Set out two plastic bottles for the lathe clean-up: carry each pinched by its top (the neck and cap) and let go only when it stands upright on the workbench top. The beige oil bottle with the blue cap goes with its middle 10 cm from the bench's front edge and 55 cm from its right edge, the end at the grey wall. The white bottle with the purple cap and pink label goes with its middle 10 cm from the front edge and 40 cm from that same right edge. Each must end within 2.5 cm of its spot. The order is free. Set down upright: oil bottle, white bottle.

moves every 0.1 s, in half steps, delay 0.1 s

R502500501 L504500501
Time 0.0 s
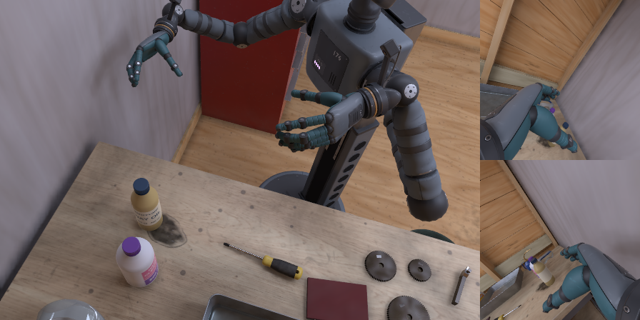C556 R457703453535531412410484459096t515488623i521606624m504606625r487607622l472604602e514727528 L533651383408529526531516594096t515512623i521394624m504394625r487393622l472396602e613692360

hold
Li501500500r500511501l500502501
Li502500500m501500500r500542494l502524507
Lm502500500r502564467l506554496
Li502500500r503552448l507562468
R504498501 Lr502525456l504538454
Ll502512462
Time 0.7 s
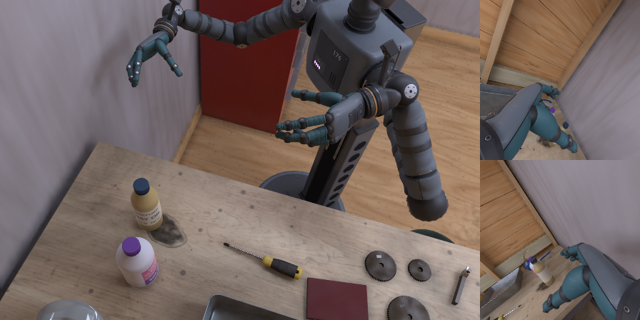C556 R457703453535531412410484459096t515488623i521606624m504606625r487607622l472604602e514727527 L533651383408529526531516594096t515512623i523395624m506394625r489457592l477449598e613692360

Lr500500495l500500484
Lr500499495l501500494
Ll500500498
Ri501500500r500489501l500498501
Ri502500500m501500500r500458494l502476507 L501498503
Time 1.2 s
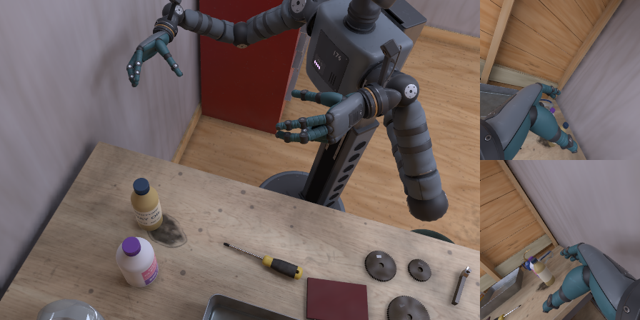C556 R457703452535531412410484459096t515488623i521606624m504606625r487607622l472604602e514727528 L533651383408529526531516594096t515512623i524395624m506394625r490460567l479461560e613692360

Rm502500500r502436467l506446496
Rm502500500r503448447l507438468
Ri501500500r502475456l504462454
Rl502488462
Rl500500484
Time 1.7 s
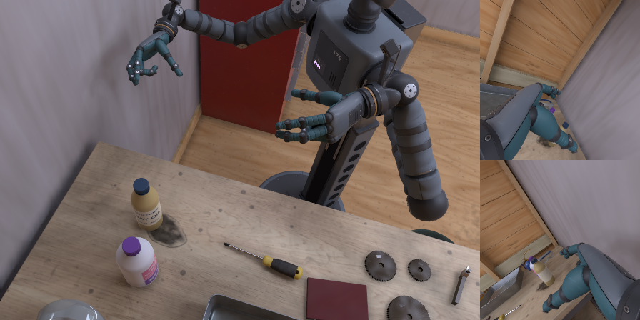C556 R457703453535531412410484459096t515488623i523606624m506606625r490539575l478538577e514727528 L533651383408529526531516594096t515512623i524395624m506394625r490460566l478461560e613692360

Rr500501495l501500494 Li500502501
Rl500500498 L495506496t500494501i500509501m500506500
L483518487501498498500t500489501i500514501m500512500
L468530477502496494500t500489501i500512500m500512500
L454542468501494492500t500487500i500510499m500512500
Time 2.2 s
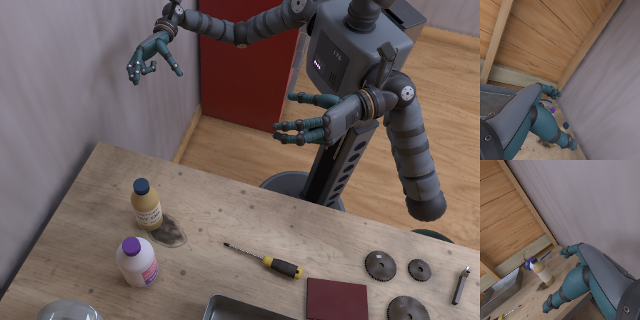C556 R457703453535531412410484459096t515488623i524605624m506606625r490540567l478539560e514727528 L531653382408530526531516594090t515507624i524404626m506400625r490460566l478461560e613693360

L444552460501494492500t500494500i500504500m500505500
L439558456502492490500t500494500i500503500m500505500
L438560456502492490500t500496500i500503500m500501500
L438558456503492491500t500489500i500506500m500505500r500500498l501499498
L436558455503492491500t500498500i500501500m500501500r500500499l501500500
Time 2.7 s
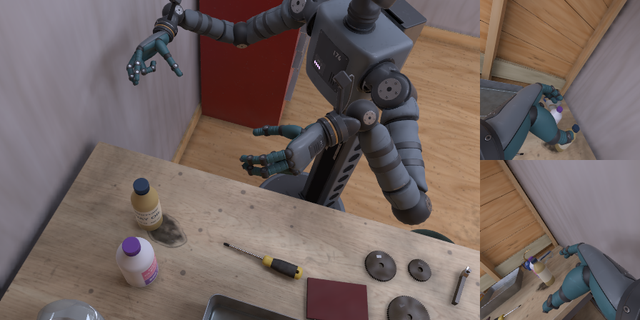C556 R457703452535531412410484459096t515488623i524605624m506606625r490540566l478539560e514727528 L515668371410537521527511596067t515494624i524413625m506411625r490460566l478461560e607701361

L436558455502490490500t500501500i500498500m500502500
L436558455502490490500i500497500r500500501l500500501
L435558457503492491500
L436558455503492491500
L438558456502490490500e450510514
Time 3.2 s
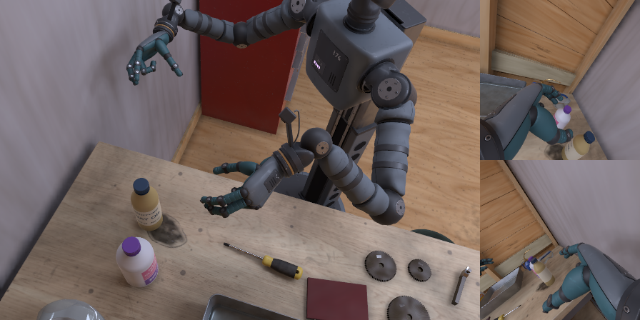C556 R457703453535531412410484459096t515488623i524605624m506606625r490540566l478539560e514727528 L497685358412546516521506598064t515492624i524414625m506413625r490460566l479461560e596707364

L438556456502490490500e448504515
L436554455503490491500e444506520
L438554456503492492500e441502521
L444550460503492492500e446496520
L456538469502492494500
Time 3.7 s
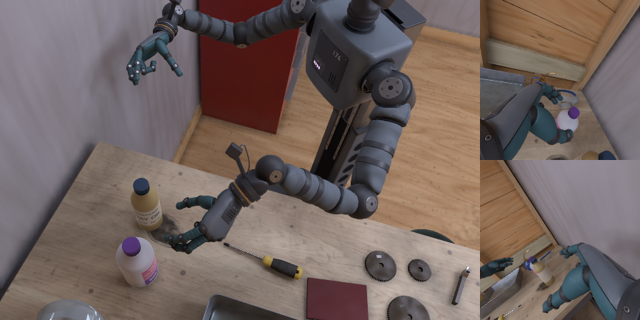C556 R457703453535531412410484459096t515488623i524605624m506606625r490540566l478539560e514727528 L478702345416554510513502599064t515493624i524414625m506413625r490460566l479461560e582709369

L470524478501494496500
L485512488
L497502497
L503498499
hold
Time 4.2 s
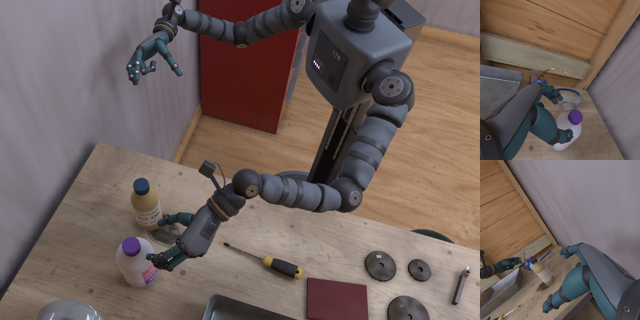C556 R457703453535531412410484459096t515488623i524605624m506606625r490540566l478539560e515727528 L471708339418557508510501600064t515493624i524414625m506413625r490460566l479461560e575708372

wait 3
L506498502
hold
L504498500
hold
hold
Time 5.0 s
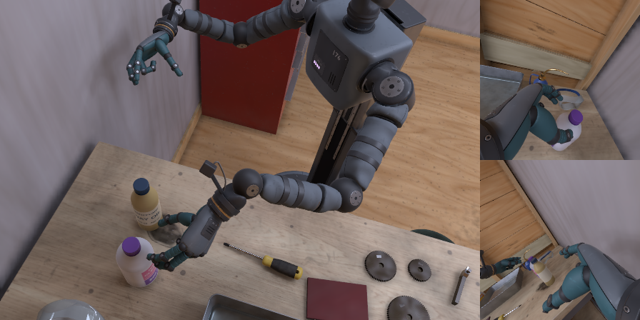C556 R457703453535531412410484459096t515488623i524605624m506606625r490540566l478539560e515727528 L471708339418556507509500600064t515493624i524414625m506413625r490460566l479461560e575708372

L487510500t500496500i500504500m501503500
L470524500t500495500i500505500m501505500
L453536500t500495500i500505500m500505500
L447540500t500495500i500505500m500505500
L454532502t500496500i500505500m500505500
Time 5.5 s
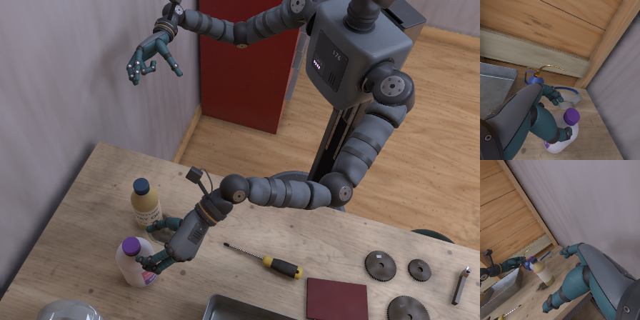C556 R457703453535531412410484459096t515488623i524605624m506606625r490540566l478539560e515727528 L463714339418557508510500600055t515488624i524419625m506418625r490460566l479461560e569708375

L470522506t500496500i500505500m500505500
R504498501 L488510504t500496500i500505500m500505500
Lt500496500i500505500m500505500
Lt500496500i500505500m500505500
Lt500496500i500505500m500505500
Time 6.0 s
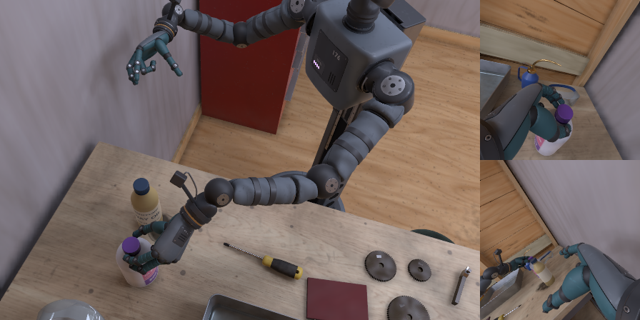C556 R457703453535531412410484459096t515488623i524605624m506606625r490540566l478539560e515727528 L456719339418556508509501600041t515482624i524427625m506426625r490460566l479461560e562707379

Lt500496500i500505500m500505500
Lt500496500i500502500m500505500
Lt500501500i500499500m500505500
Lt500501500i500499500m500505500
Lt500492499i499505499m500503499r500500499
Lt501477495i499512498m499509496r500500497l500500498
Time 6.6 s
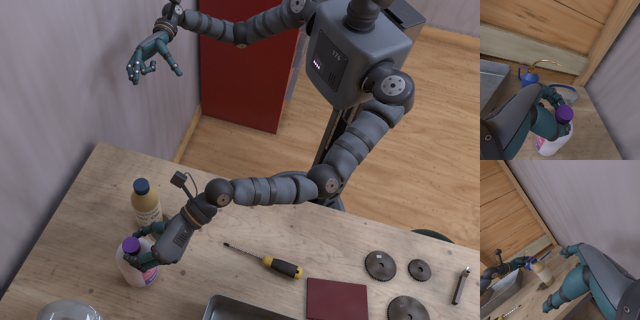C556 R457703453535531412410484459096t515488623i524605624m506606625r490540566l478539560e514727528 L457719339418556507509500600035t515480625i524429626m506433626r490460566l479461560e562707379

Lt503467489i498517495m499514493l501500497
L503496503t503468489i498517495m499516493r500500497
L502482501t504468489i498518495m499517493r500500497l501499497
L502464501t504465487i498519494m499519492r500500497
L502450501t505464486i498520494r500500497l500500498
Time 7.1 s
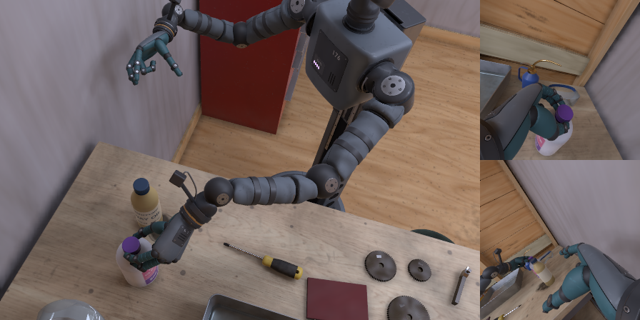C556 R457703453535531412410485459096t515488623i524605624m506606625r490540566l478539560e515727528 L456717339418557507509500600030t514477624i524431625m506433625r490460562l479460556e562706379

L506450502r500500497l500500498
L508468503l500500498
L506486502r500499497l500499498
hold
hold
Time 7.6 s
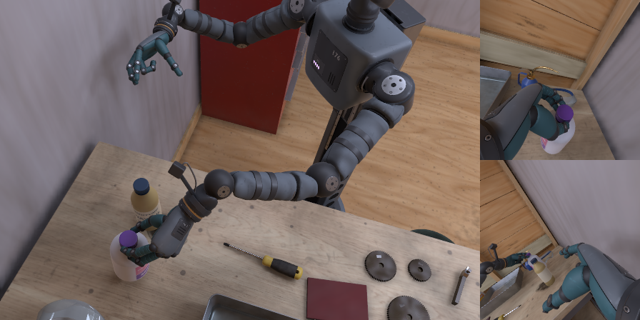C556 R457703453535531412410484459096t515488623i524605624m506606625r490540566l478539560e515727528 L456710339418557507509500600029t514477624i524431626m505434625r490460558l478460553e561703378

Lt506464486r500499499l500499499
L509492503
L524488509500502500500
L543480516500506500500i497520493r500499499l500500499e534510476
L567472527500512500500e556516465
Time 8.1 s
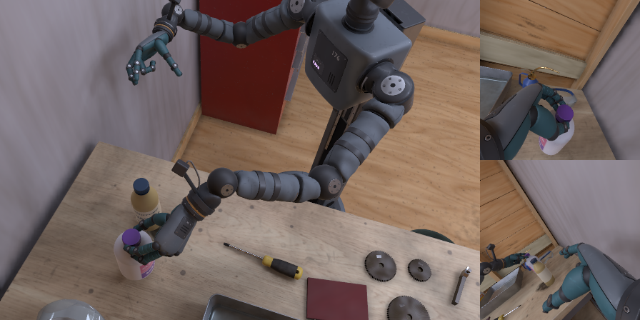C556 R456703453535531412410484459096t515488623i524605624m506606625r490540566l478539560e515727528 L459709340418557508511501599029t514477624i524431626m505434625r490459557l478458552e563704377

L584470538500516500500e571518462
L592472551500520500500
L590476561499520497500
L584486572499522497500
L577496580500522500500
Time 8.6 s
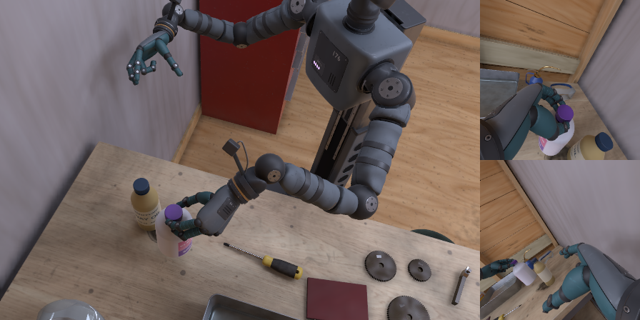C556 R457703453535531412410484458096t515488623i524605624m506606625r490540566l478539560e514727528 L482702354421558520526502597029t514477624i524431626m505434625r490458556l478459551e583709368

L566508586500520500500e561508491
L557518589499520497500
L547532592499520497500
L536540586500518500500m500517493r499499500
L523548560500512500500
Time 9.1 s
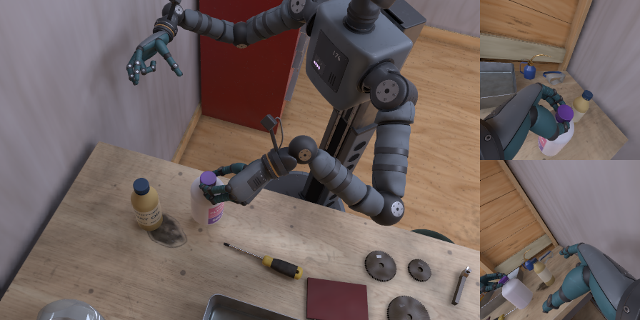C556 R457703453535531412410484459096t515488623i524605624m506606625r490540566l478539560e514727528 L497708378427560533543503590029t515477624i524431626m505434625r490458556l478459551e599712366

L512550532500506500500
L506540513
L505524504
hold
hold
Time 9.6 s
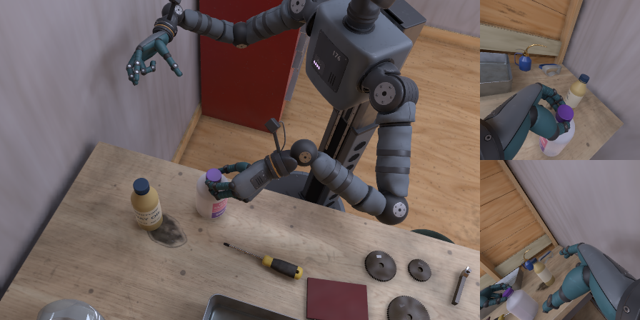C556 R457703453535531412410484459096t515488623i524605624m506606625r490540566l478539560e514727528 L499718385428559536547503588029t515477624i524431626m505435625r490457556l478459551e605718369

hold
L500502500501500498500
L496502505498500495500
L490502509495500492500t503472491i498516495m500512495
L493502508496500494500t501490498i499505499m500504499
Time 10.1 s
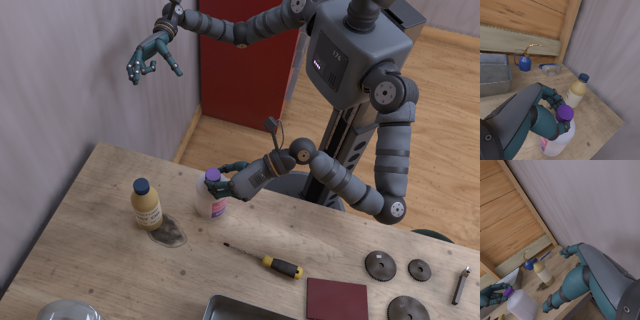C556 R457703453535531412410484459096t515488623i524605624m506606625r490540566l478539560e514727528 L498718385430562535547503588029t516477625i524431626m506435625r490457556l478459551e603718369

L499502502499500497500t500501500i500499500m500499500
Lt499501500i500498500m500498500
L503500499t499501500i500498500m500497500
Lt499501500i500498500m500497500
Lt499504499i500495500m500494500r500501501l500501501
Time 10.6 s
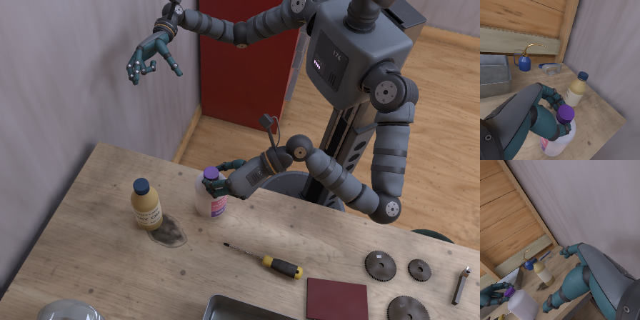C556 R457703453535531412410484459096t515488623i524605624m506606625r490540566l478539560e514727528 L497719386431564535547503588035t516481625i524429626m506433625r490457556l478459551e600718370

Lt499507499i500491500m500490500r500500503
Lt499506499i499494499r500501504l501502505
Lt500502500r501503504l501501504
R503498499t500503501i500494501m500497500 L506498500i500499500m501497500r500502506
R502498484502502501500t500508501i500489501m500492500 L515488495t500504500i500493500m501493500r500501505l501501503
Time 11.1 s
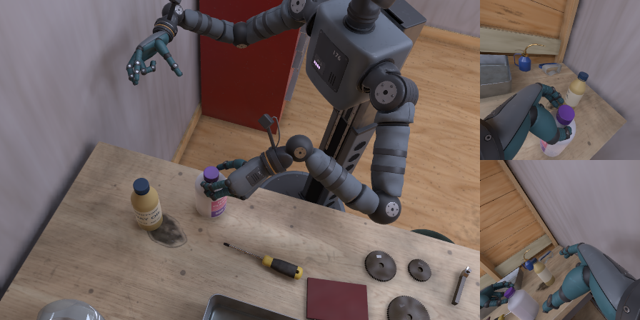C556 R457703453535531412410484459096t515488623i524605624m506606625r490540566l478539560e514727528 L498719386431563535547503588050t515487624i523422625m506422625r490460561l478461555e600718370

R501498462506504500500t500512501i500486501m500488500 L526476488t500506500i500492500m500492500l501501503
R500500436511506500500t500511500i500488500m500488500 L539462476i500494500m500493500r500500502
R497498416513508499500t500511500i500496500m500488500 L549452465500502500500l500500502e548448473
R497498403513510499500t500506500i500496500m500495500 L547446447500504500500r500500501
R497498399516512497500t500505500m500495500 L541442434500506500500
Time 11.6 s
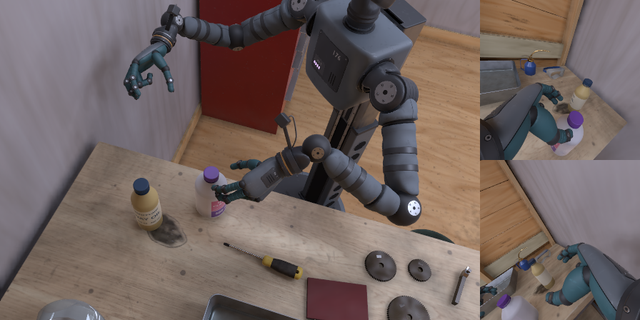C556 R456703437531539413408489462071t515503624i524589626m506590625r490540566l478539560e510725522 L506710379431564535548503588063t515492624i524414625m506414625r490460566l479461559e608711365

R495498398516512497500t500507500i500496500r500500499l501500499e472478419 L533444427500508500500
R495498398515512499500t500502500i500499500l501500500e478476411 L526444424500510500500
R496500396516512497500t500507500i500497500m500497500l500500499 L525444422500510500500
R495500398516512497500t500498500i500501500m501500500l500500501 L524446424500508500500
R497498405515510499500i500501500 L526446424500508500500
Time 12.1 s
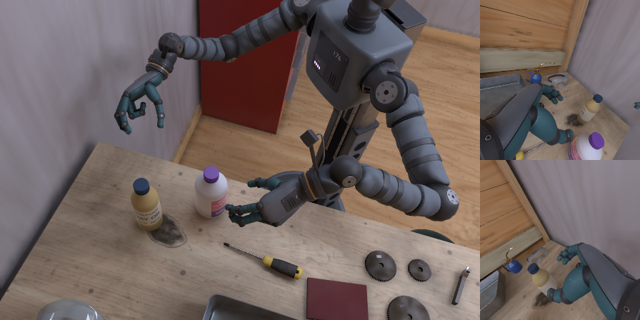C556 R454703408524551417405496470060t515510624i524585626m506586625r490540566l479539559e503718501 L514694358434564540555503584064t515492624i524414625m506414625r490460566l478461559e621695362

R496498418513510499500i500501500m500501500e487448431 L525446426500510500500
R497500439510508497500e489452455 L522450434500510500500
R497500463507506498500e493462474 L519458443500508500500
R499500485e495478485 L513470460
L509480476498502499500
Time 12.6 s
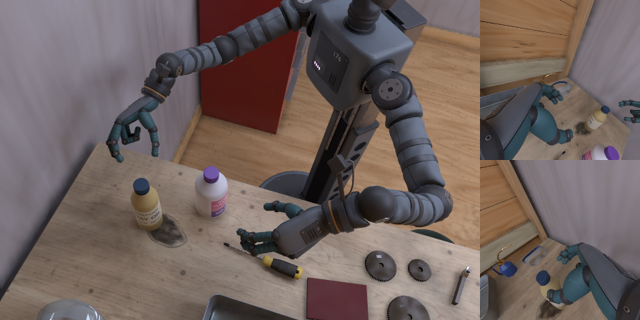C556 R452704389519559421403500477064t515507624i524586626m506586625r490540566l479539560e500706486 L520681339438563546561503579064t515492624i524414625m506414625r490460566l478461559e616692360

L506488489498502499500
hold
hold
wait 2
R502498505
R502498507 L502500505
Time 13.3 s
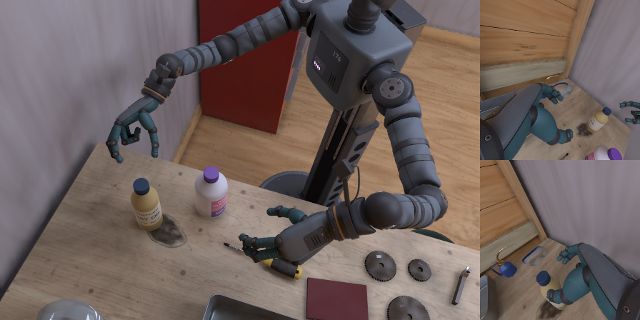C556 R452704389519559421403500477064t515507624i524586626m506586625r490540566l479539560e500706486 L521679336438564546562503578064t515492624i524414625m506414625r490460566l478461559e612691359

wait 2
L500498504
hold
R504504495t500506500i500496500m500495500
R508516479e502492488
R511528464i500496500m500495500e502486482
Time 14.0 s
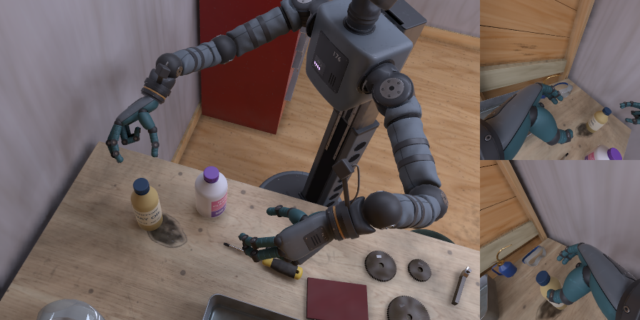C556 R453704389519559421403500477062t515508624i524585626m506586625r490540566l479539560e500706485 L521679336438564546562503578064t515492624i524414625m506414625r490460566l478461559e613691359

R513536454t500504500i500495500m500495500e504482472
R513536454t500504500m500495500e505480468
R511528466t500504500i500495500m500495500e505482474
R507516481t500504500i500495500m500495500e503486480
R504506495t500504500i500494500m500495500
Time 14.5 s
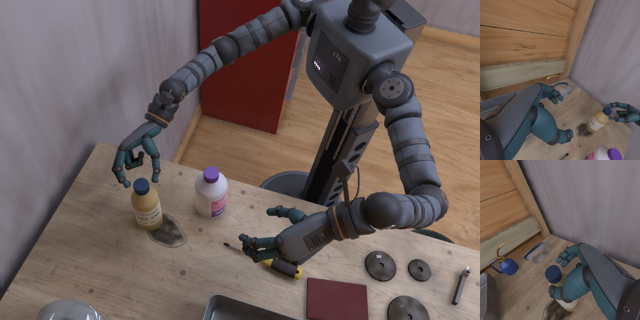C556 R455713377519559421403500477047t515516624i524578626m506577625r490540566l479539560e500702480 L521679336438564546562503579064t515492624i524414625m506414625r490460566l478461559e613691360

Rt500504500i500494500m500495500
Rt500504500i500494500m500495500
Rt500504500i500494500m500495500
Rt500504500i500494500m500495500
Rt500504500i500499500m500495500
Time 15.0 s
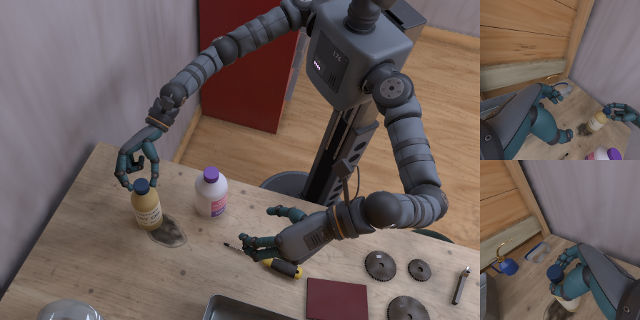C556 R455714376519559421403500477033t515521624i524570626m506569625r490540566l479539560e501701479 L521679336438564546562503578064t515492624i524414625m506414625r490460566l478461559e613691360

Rt500499500m500495500
Rm500495500
Rt500508499i499493499m500497499l500500499
Rt502524494i499487497m500492496r500501498l501500498
Rt503536487i498482494m499487493r500500497l501500497
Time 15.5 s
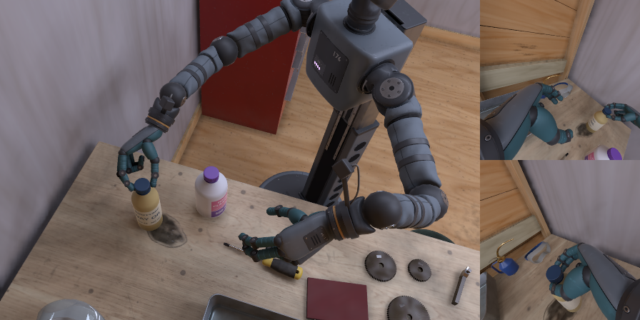C556 R455714376519559421403500477030t515521625i524568626m506564626r490540566l479539560e501701479 L521679336438564546562503578064t515492624i524414625m506414625r490460566l478461559e613691360

R503488503t504538485i498480493m499485492r500500497
R503470503i497479493m499483493r500500497l501500497
R503456503m500483492r500500497
R504454506l501501498
R502464507r500500497l500500498
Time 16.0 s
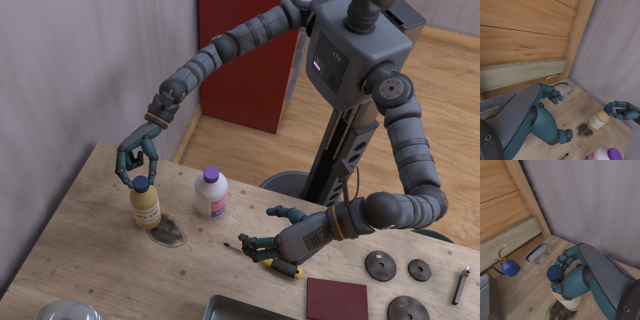C556 R455709376519559422403500477026t514525624i524567626m506564625r490540561l479539556e500699479 L521679336438564546562503578064t515492624i524414625m506414625r490460566l478461559e613691360

hold
R502494505t506536486r500501497l500500498
hold
hold
Rr500501499l500501499
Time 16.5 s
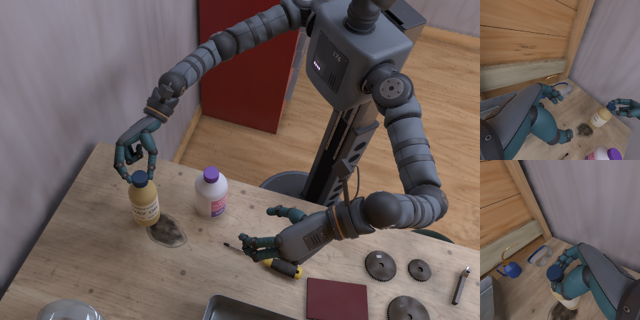C556 R456705376519559421403500477026t514525624i524567626m507564625r490540558l479539553e499697479 L521679336438564546562503578064t515492624i524414625m506414625r490460566l478461559e613691360

hold
R502496505
Rr499501499l500501499
hold
hold
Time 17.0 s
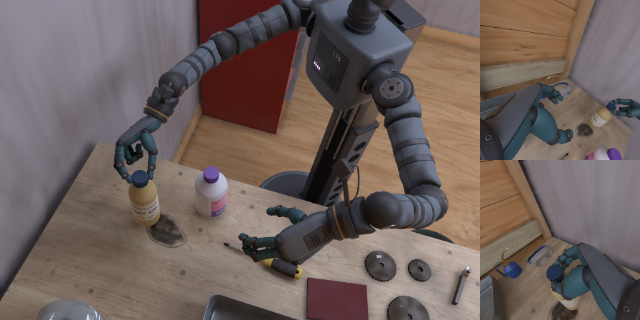C556 R456705376519559421403500477026t514525624i524567626m507564625r490541557l478541552e499697479 L521679336438564546562503578064t515492624i524414625m506414625r490460566l478461559e613691360

R517492494
R535486479500496500500t507536486r500501499l500501500
R558478459500490500500
R572474450500488500500
R582470445500488500500
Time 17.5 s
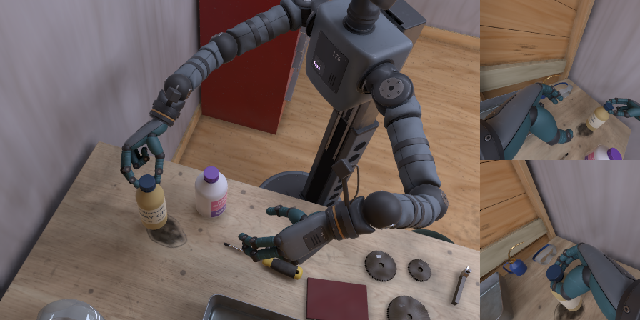C556 R462703371522559422404500473026t515525624i524567626m507564625r490543556l478542551e501695475 L521679336438564546562503578064t515492624i524414625m506414625r490460566l478461559e613691360

R588470447498486499500e517464459
R595476456498484499500e510460472
R598480470500484500500e506460485
R607488488500482500500e496462499
R607496505501482498500e493478506
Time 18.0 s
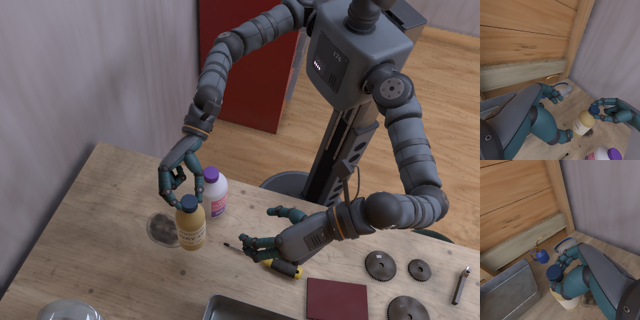C556 R488696357532559426408500460026t516524624i524567626m507564625r490543556l478542551e504687468 L521679336438564546562503578064t515492624i524414625m506414625r490460566l478461559e613691360

R603508527501484498500e489502519
R599514543501484498500
R592520557501484498500
R586524566500484500500
R579530570500484500500
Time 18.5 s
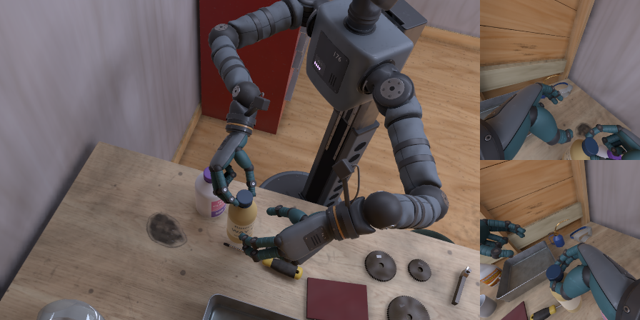C556 R516699364544559432415501447026t516524624i524567626m507564625r490543556l478542551e500687474 L521679336438564546562503578064t515492624i524414625m506414625r490460566l478461559e613691360

R571536567501486498500
R550544548500490500500
R530548528
R512540513500498500500
R504524506
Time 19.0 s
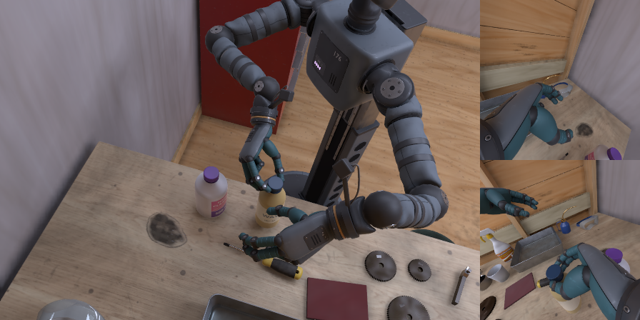C556 R532710378550559437421501439026t517524624i524567626m507564625r490543556l478542551e498696483 L521679336438564546562503578064t515492624i524414625m506414625r490460566l478461559e612691360

R500510504
hold
hold
hold
hold
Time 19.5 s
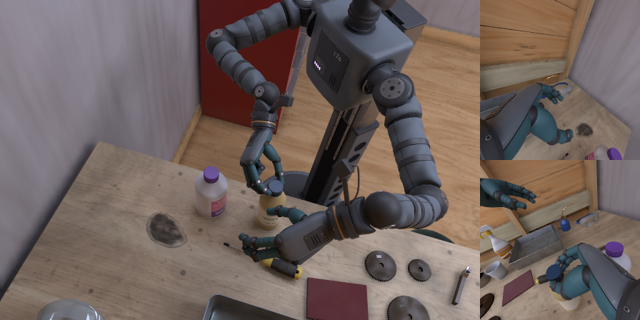C556 R533714378550559437421502438026t516524624i524567626m507564625r490543556l478542551e498699483 L521679336438564546562503578064t515492624i524414625m506414625r490460566l478461559e612691360

hold
R499498502
Rt504537485
hold
hold
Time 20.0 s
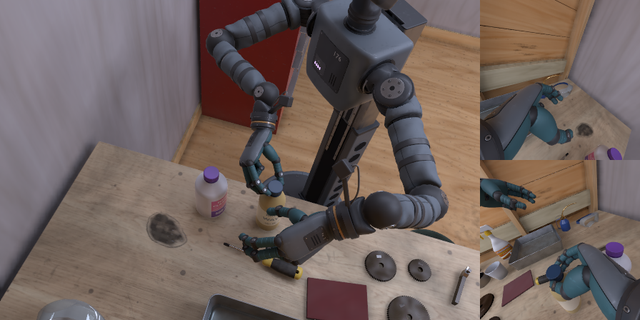C556 R532714378550559437421502438026t517524624i524567626m507564625r490543556l478542551e498699483 L521679336438564546562503578064t515492624i524414625m506414625r490460566l478461559e613691360

Rt502519495i499489497m499492497
Rt501500500i500499500m500499500
Rt500499500i500501500m500501500
Rt500499500i500502500m500502500
Rt500499500i500502500m500503500
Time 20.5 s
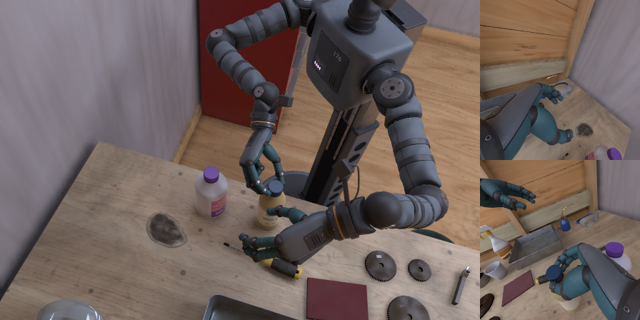C556 R532714378550559437421502438030t516522625i524568626m506564625r490543556l478542551e498699483 L521679336438564546562503578064t515492624i524414625m506414625r490460566l478461559e612691360

Rt500498500i500503500m500503500
Rt500494500i500507500m500510500r500499504l501498502
Rt499491499i500509499m500512500l500499503
Ri500506499r500498507l501498505
Rt499497500m500504500r500499504l500499503
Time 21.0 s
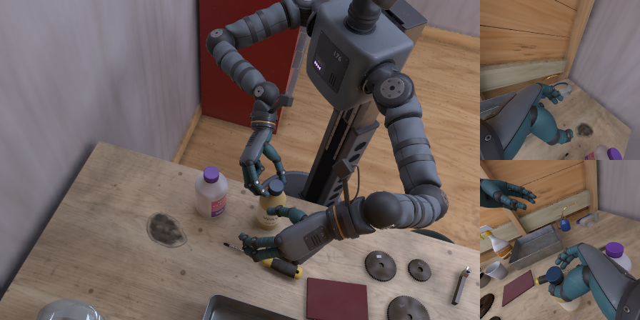C556 R532714378550559437421501438044t516516625i524576626m506574625r490542558l478541553e498699483 L521679336438564546562503578064t515492624i524414625m506414625r490460566l478461559e612691360

Rt500501500l500500502
R501500503t500503500r500500502l500500502
R497494509t500497500i500506500m500506500r500500502
R488484521t500493500i500508500m500508500r500500502
R473466537r500500502l501500501
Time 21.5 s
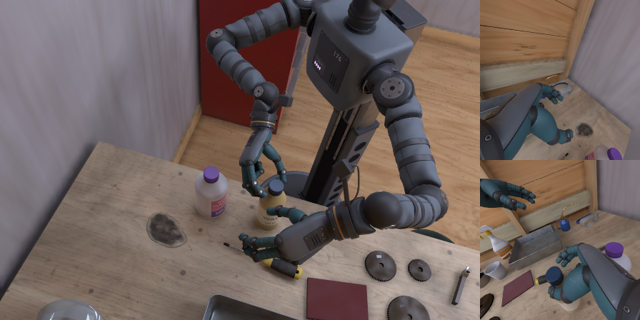C556 R532714379550559437421502438051t515514624i524580625m506579625r490541564l478540557e498698484 L521679336438564546562503578064t515492624i524414625m506414625r490460566l478461559e612691360

R462450550t500496500l501500501
R458438555
R461434554r500500501l500500501
R471440545l500499501
R480456531
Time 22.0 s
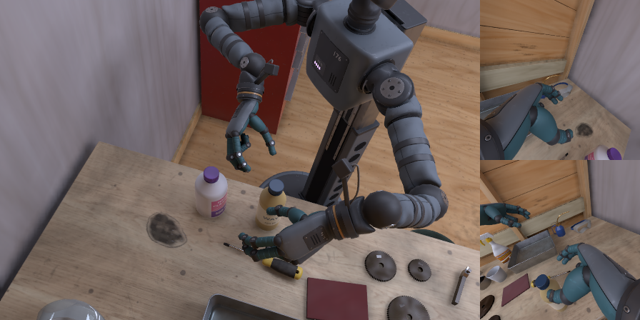C556 R522700391550559437421501439064t515507624i524586625m506586625r490541566l479540559e492689497 L521679336438564546562503578064t515492624i524414625m506414625r490460566l478461559e612691360

R489474517
R497488508
hold
hold
hold
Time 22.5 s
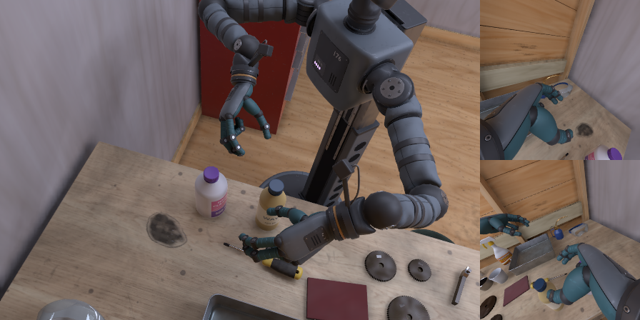C556 R519693395550559437421502438064t515507624i524586625m506586625r490540566l478539559e492685501 L521679336438564546562503578064t515492624i524414625m506414625r490460566l478461559e612691360

R500500504
hold
hold
hold
hold
